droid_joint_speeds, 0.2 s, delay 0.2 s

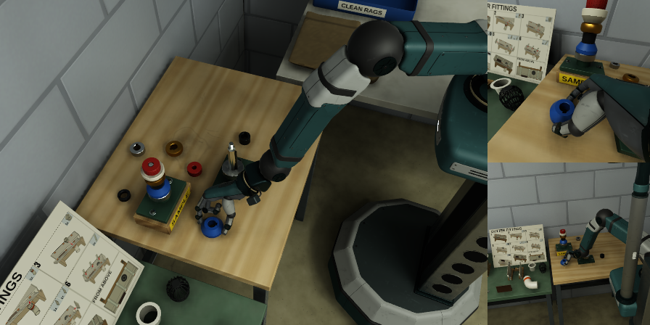R joints -35 69 88 -26 49, 589 412 14, 2 57 -82, 100 -4 0, 36, tips 15 11 124, 16 79 125, 6 45 66. Torso joints 721. Camera 299 850 1031, 23 -52 -82, -92 -39 -2

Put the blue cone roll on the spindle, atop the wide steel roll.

[0.03, -0.17, 0.19, -0.06, 0.03, 0.80, 0.005, 0.033, -0.004, 0.005, -0.031, -0.010, 0.000, 0.000, -0.009, 0.000]
